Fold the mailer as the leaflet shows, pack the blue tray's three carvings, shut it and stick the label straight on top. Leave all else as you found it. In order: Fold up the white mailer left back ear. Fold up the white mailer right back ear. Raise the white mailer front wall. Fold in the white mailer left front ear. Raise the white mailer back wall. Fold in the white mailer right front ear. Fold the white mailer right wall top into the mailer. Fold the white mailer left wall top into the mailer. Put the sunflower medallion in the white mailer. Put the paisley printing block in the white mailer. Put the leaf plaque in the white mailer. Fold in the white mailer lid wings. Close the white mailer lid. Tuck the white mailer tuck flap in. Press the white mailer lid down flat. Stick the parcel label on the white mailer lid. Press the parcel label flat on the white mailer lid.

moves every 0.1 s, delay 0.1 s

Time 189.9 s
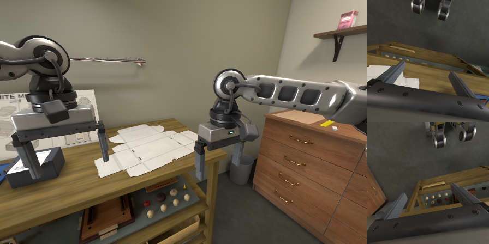C519 R522561327500600500411500455110e591517310 L439549317500600500411500455110e404506255 E473519

hold
R500498500 L500498500
R500493500e500493500 L500493500e500493500
R500486500e500485500 L500486500e500486500
R500481500e500481500 L500481500e500481500
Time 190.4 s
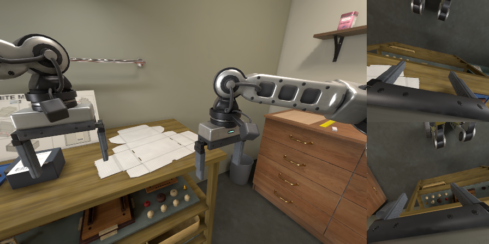C519 R522560327500600500411500455110e591517310 L439549317500600500411500455110e404506255 E473519

R500476500e499479500 L500476500e501479500
R500476500e499479500 L500476500e501478500
R500478500e500479500 L500478500e501479500
R500481500e500481500 L500481500e500481500
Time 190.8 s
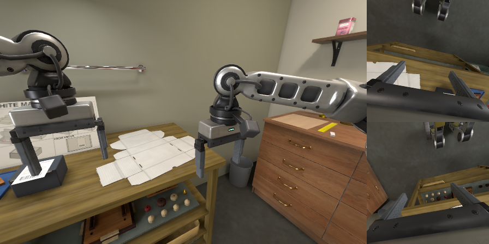C519 R522559328500600500411500455110e591517310 L439547317500600500411500455110e404505255 E473519

R500481500e500481500 L500481500e500481500
R500481500e500481500 L500481500e500481500
R500482500e500481500 L500482500e500481500
R500483500e500482500 L500483500e499482500
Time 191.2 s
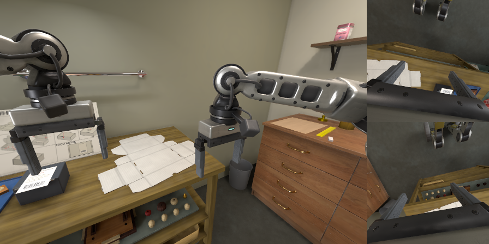C519 R522559328500600500411500455110e591517310 L439547317500600500411500455110e404505255 E473519

R500481500e500481500 L500481500e500481500
R500480500e500481500 L500480500e500481500
R500482500e500481500 L500482500e500481500
R500482500e500481500 L500482500e500481500
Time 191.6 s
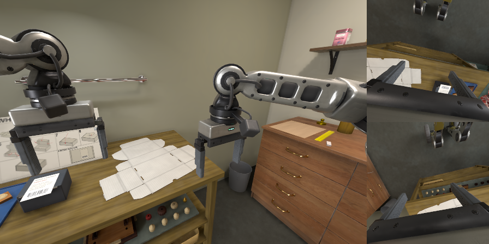C519 R522559328500600500411500455110e591517310 L439548317500600500411500455110e404505255 E473519

R500484500e501482500 L500484500e499482500
R500489500e501485500 L500489500e498485500
hold
hold
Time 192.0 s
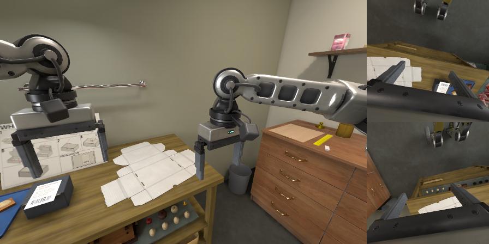C519 R522561328500600500411500455110e591517310 L439550317500600500411500455110e404506255 E473519

hold
hold
hold
E503502
E520513
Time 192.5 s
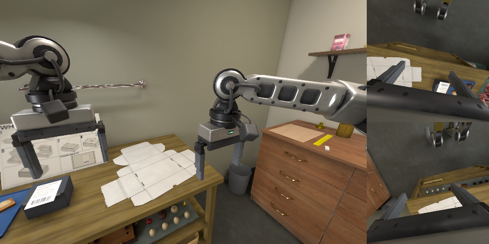C519 R522561328500600500411500455110e591517310 L439549317500600500411500455110e404506255 E473519

E550532
E584554
E610571
E621578
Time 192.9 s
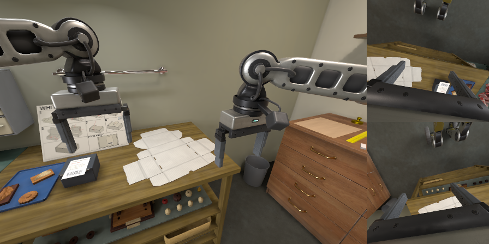C528 R545557319500600500403500477110e608514286 L462546329500600500403500477110e413503277 E486528

E615574
E593560
E558538
hold
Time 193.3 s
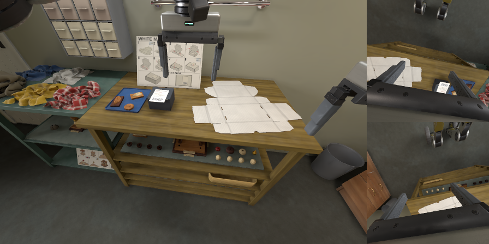C545 R582551290500600500403500524110e622508232 L512540336500600500403500524110e445496313 E513546

hold
hold
hold
hold
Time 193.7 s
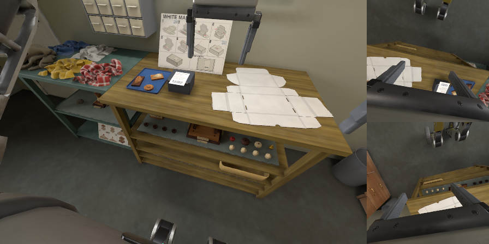C548 R585550286500600500405500530110e622507225 L518539336500600500405500530110e450495316 E517548

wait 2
B501500495
B502500485
B503500474
R501500499 B505500464
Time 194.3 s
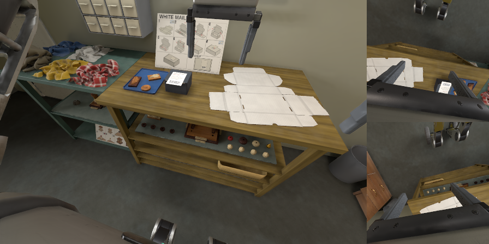C548 R585550286500600500405500530110e622507225 L518539336500600500405500530110e450495316 E517548

L501500499 B507500454
B508500445
L501500500 B509499438
R500500499 L501500500 B509499432
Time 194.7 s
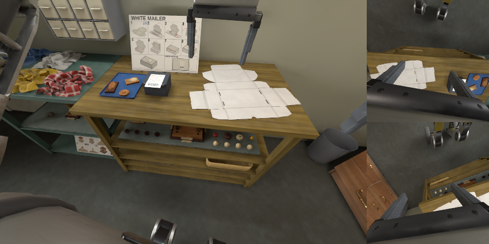C548 R585550285500600500405500530110e622507224 L518539336500600500405500530110e450495316 E517548

L501500500 B510499427
B511499424
B511499424
R501500500 B510500425
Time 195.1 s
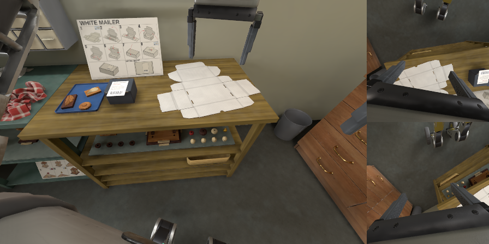C548 R585550285500600500405500530110e622507224 L519539336500600500405500530110e450495316 E517548

B510500427
B510499430
B509499436
B508499443
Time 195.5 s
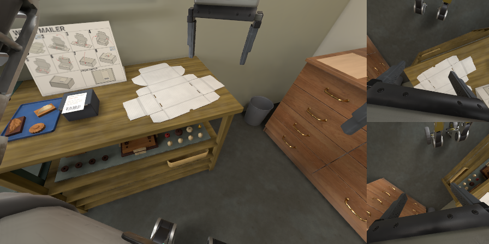C548 R585550285500600500405500530110e622507224 L519539336500600500405500530110e450495316 E517548

R499500500 B507500451
B505500460
R499500501 B504500470
L499500500 B503500481
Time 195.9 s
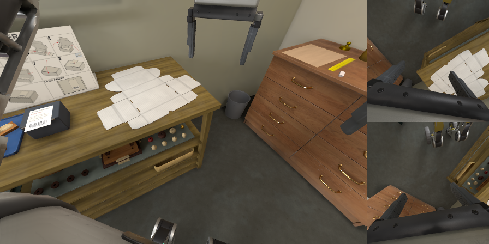C548 R585550285500600500405500530110e622507224 L519539336500600500405500530110e450495316 E517548

hold
R499500501 L498500500 B506500502
B517500509
B531500515
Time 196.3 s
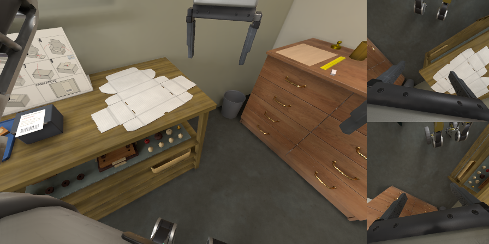C547 R585550286500600500405500530110e622507225 L518538336500600500405500530110e450496317 E517548

B544501521
B553501525
B558501528
L500500501 B560502529
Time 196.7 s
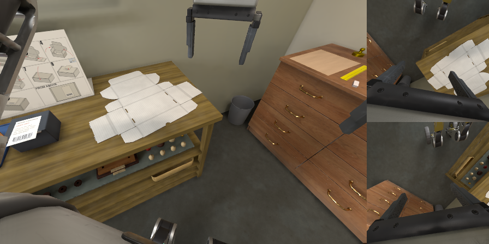C548 R585550286500600500405500530110e622507225 L518539336500600500405500530110e449495316 E517548

B559502529
B555502527
B548501524
B538501519
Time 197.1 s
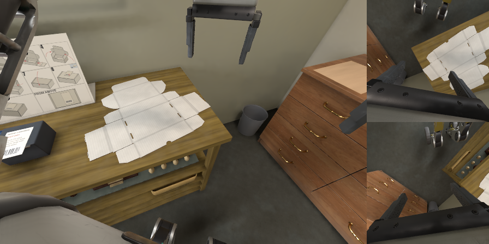C548 R585550285500600500405500530110e622507224 L518539336500600500405500530110e449495316 E517548

B526500513
B513500507
B503500505
B499500513
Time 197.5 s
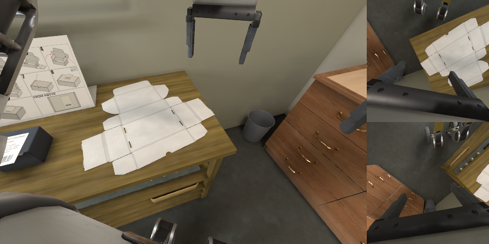C548 R585550286500600500405500530110e622507225 L518539336500600500405500530110e449495316 E517548

B499500526
B500500539
R499500501 L499501501 B500500550
B500500560
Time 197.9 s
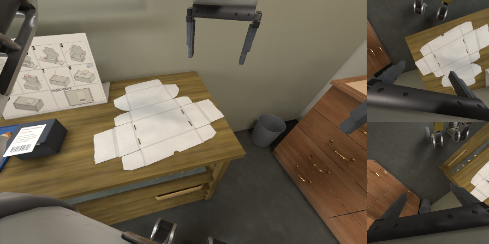C548 R585550286500600500405500530110e622507225 L518539336500600500405500530110e449495316 E517548

L499500500 B501500567
R500500501 B501500571
R500500501 B500500573
B500500572
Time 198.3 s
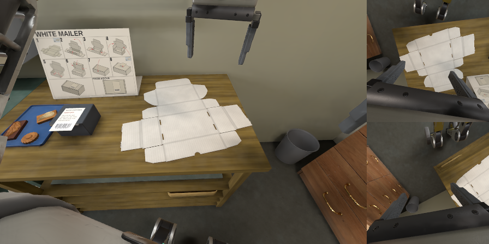C548 R585550286500600500405500530110e622507225 L518539336500600500405500530110e449495316 E517548

B500500569
B500500564
B500500557
B500500548
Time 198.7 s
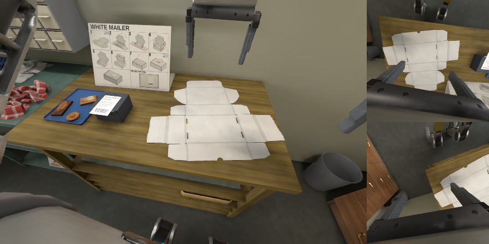C548 R585550286500600500405500530110e622507225 L518539336500600500405500530110e449495316 E517548

B500500536
L501500500 B500500523
R501500499 B500500510
L501500499
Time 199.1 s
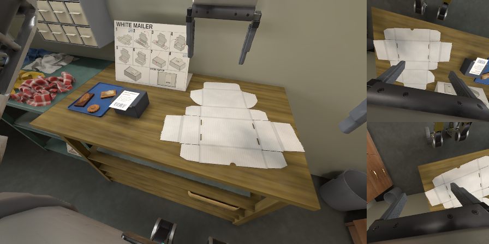C548 R585550286500600500405500530110e622507225 L518539336500600500405500530110e450495316 E517548

R501500499 L501500499
hold
hold
R501513520502499500460 L495518510501498499460
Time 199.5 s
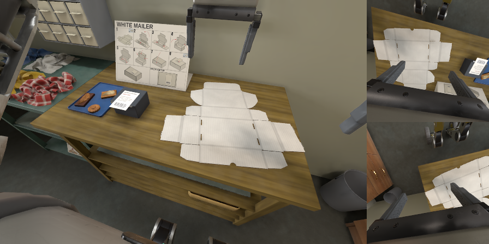C548 R585550285500600500405500530110e622507225 L518539336500600500405500530110e450495316 E517548

R503525540503498500460 L491537520502496498460
R503530548503498501460 L489545525501496498460
R502530548505498501469e493502530 L490543524502496498470
R503530547505498500500e491503531 L490541523502496498500
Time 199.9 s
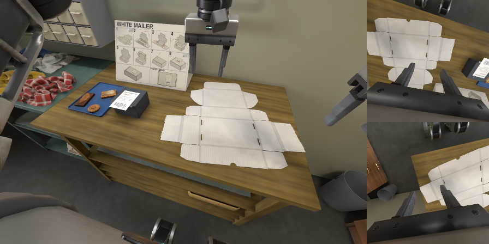C548 R586562304499600505404497527040e620508237 L514557345503600503403502524040e444504320 E517548

R503529547505498500500e490506532 L489542523502495498500
R503530548505498500500e489509532 L490543524502495497500
R503530547505497500500 L490542523502496497500
R503530547505497501500 L489542523502496498500
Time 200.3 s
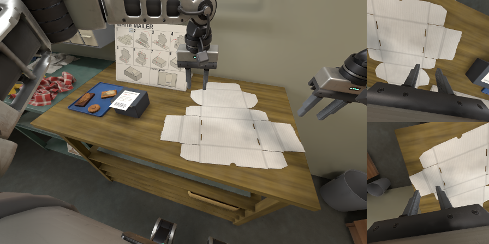C548 R588575325498599512403496524040e615511252 L510575356506600505402505518040e441514323 E517548

R503529548505498501500 L489542524502496498500
R502529548505498500500 L490542524503496498500
R502529547505498500500 L490539521503496498500e499518502
R502529547505498500500 L494523513
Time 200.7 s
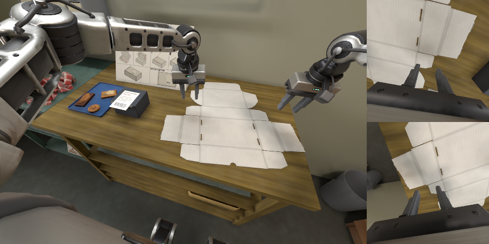C548 R590588346497598518402493520040e606520267 L505594366509599509401508512040e440524324 E517548

R502527544504498500500 L498507504
R501517527503499500500
R500506509
hold
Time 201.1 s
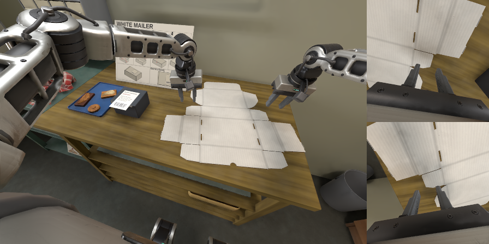C548 R590595358497598521402493518040e598528275 L504596367509599510401508511040e440524324 E517548

hold
R501514501 L500514501
R501528501 L500527501
R500533501 L500533501
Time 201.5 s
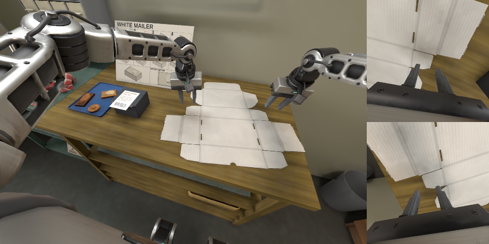C548 R590601358497598522402493518040e597531276 L505602367509599510401508511040e441528325 E517548

R500530501 L500531501500499500500
R499524500 L500524499
R499517496 L500516497500500500500
R499508483497501501500e510496493 L501508490499503500500
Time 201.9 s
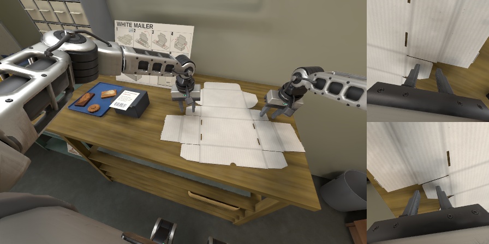C548 R590612358497598522402493518040e595537277 L504612367509599509401508510040e442533325 E517548

R500502470494502502500e519488485 L502502483497505500500
R500500464494503502500 L502500480497505501500
R499501463493503501500 L502500480497506501500
R498501463493502501500 L501500480496506501500
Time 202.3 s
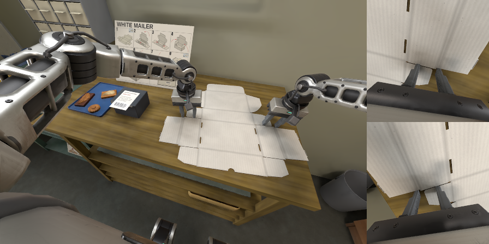C548 R590613343495599513403492523040e604532270 L505613359508600505402507518040e441533325 E517548

R498500464493502502500 L502500480496505500500
R499500464493502502500 L503500480497505500500
R499499467494502501500 L502500482497505501500
R500492482501502499500 L503499495498503501500
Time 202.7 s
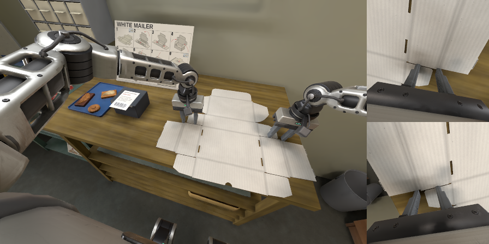C548 R589613328493600504404492526040e611530262 L506613350508600499404508526040e439533325 E517548

R498485499508501499500 L504499507499501500500
R484484510507500504500 L503499508
R468488515501499510500e492499511 L501500503
R460495518499499512500
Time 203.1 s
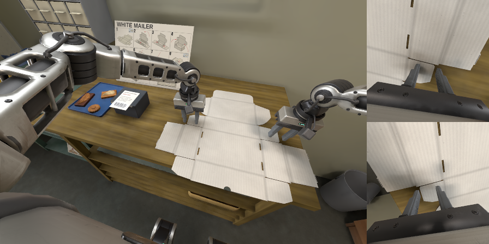C548 R582607330487599511405485526040e612527261 L507613352508600498404508527040e441534325 E517548

R459501519499499512500
R460504518498499513500 L501501500
R463505517499499512500 L502501500
R477511511500500507500 L501501500
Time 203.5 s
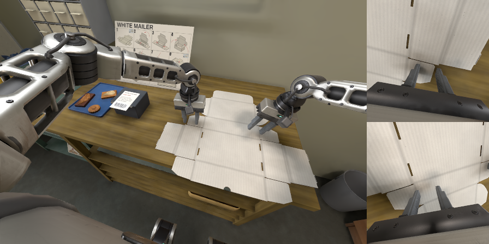C548 R564609338469595509409468525040e605534269 L508614352508600498404508526040e442534325 E517548

R492517504
R500512500
hold
hold
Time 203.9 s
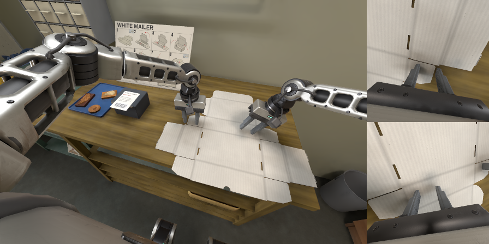C548 R563612340468594510409466526040e604536271 L508614352508600498404508527040e442534325 E517548

hold
L504501501
L507501502
L506498501
L504493501
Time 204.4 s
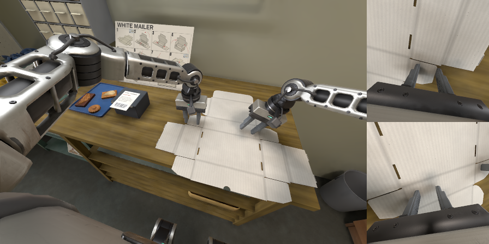C548 R563612340468594510409466526040e604536271 L509614353507600498404507526040e444534325 E517548

R500507498 L505486500
L507480498500500498500
R500507498499499501500 L512476497499500497500
L514477496499500497500
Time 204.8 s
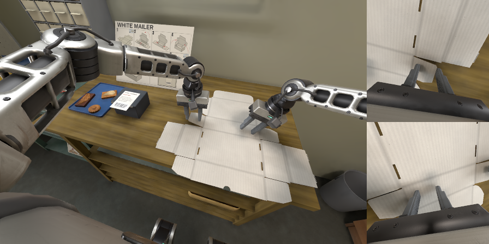C548 R563612340468594510409466526040e604536271 L511606352509600498404509526040e444531325 E517548

L512484497499501497500
L506495499499500496500
L490513503498500492500
L478528507496500488500
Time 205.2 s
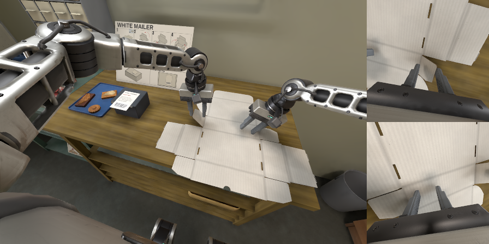C548 R563612340468594510409466525040e603536271 L512604352515599496405516527040e440531325 E517548

L483528505497500490500e477517497
L495519502499500495500
L507506499
L513495498
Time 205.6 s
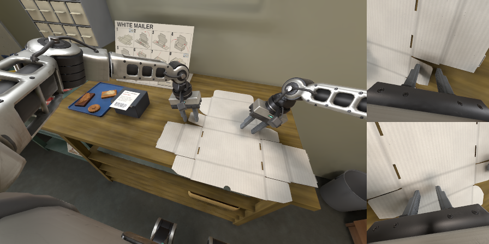C548 R563611340468594509409466525040e604536271 L509612353525597493407526526040e435536324 E517548

L516482496
L520474495
L534475491
L544483489499500498500
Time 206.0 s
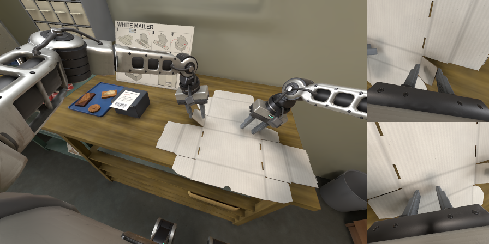C548 R563611340468594510409467526040e604536271 L518602350524597494407525526040e441531325 E517548

L543495493497500492500
L536504499496500485500
L530513500496500483500
L526518497496500485500
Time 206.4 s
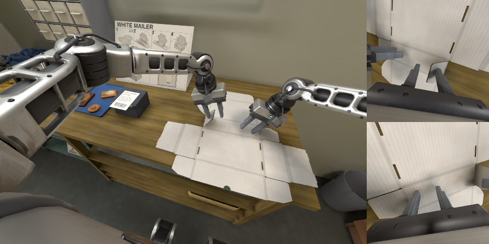C548 R563611340468594509409466526040e604536271 L534603348541590488413543524040e448538325 E517548

L517520496498500491500
R499505499 L509518498
R498496501 L504512499
R499487501e501491500 L502506500
